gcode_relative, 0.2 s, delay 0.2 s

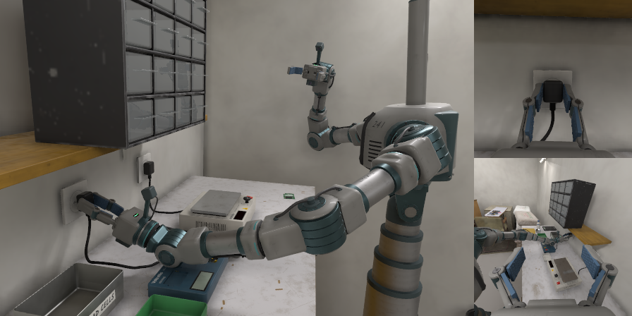R 342 -130 465, 31 95 -7, 94 -30 17, 96. L 769 451 151, 92 1 38, 2 -100 -2, 35. Camera 281 1115 430, 22 -95 -21, -97 -23 3

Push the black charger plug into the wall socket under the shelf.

T1 G91 G1 X0.2 Y0.7 Z0.0
T2 G91 G1 X-0.6 Y1.2 Z-0.1 A0.0 B0.0 C0.0 S25.6
